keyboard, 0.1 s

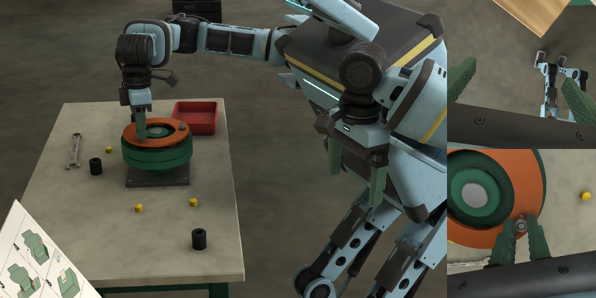R -212 675 1482, -1 100 1, 23 1 -97, 16. L 216 567 1021, 0 100 0, -43 0 90, 110. Base. Camera 817, -1 44 90, 100 2 0

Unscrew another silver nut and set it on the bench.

R> a2 r9 s3 e1 x8
